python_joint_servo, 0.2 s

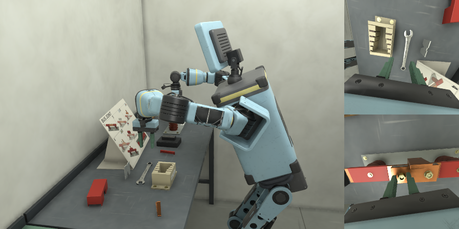R joints 124 68 -97 82 94 -93 3, 512 -501 139, 2 1 -100, 19 -98 -1, 26. L joints 141 45 -115 107 -72 81 144, 474 233 162, 0 0 -100, 100 -3 0, 43. Torso joints 443. Base. Camera 12 1521 724, 24 -93 -29, -97 -24 -4
right.servo_j([2.158, 1.181, -1.698, 1.428, 1.642, -1.619, 0.056])
right.gripper.move(0.026)
left.servo_j([2.466, 0.793, -2.011, 1.874, -1.258, 1.408, 2.516])
left.gripper.move(0.043)
torso.move(0.443)
base.move(0.000, 0.000, 0.000)

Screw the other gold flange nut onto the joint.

right.servo_j([2.112, 1.174, -1.677, 1.418, 1.630, -1.613, -0.461])
left.servo_j([2.444, 0.789, -2.021, 1.869, -1.265, 1.394, 2.513])
torso.move(0.449)
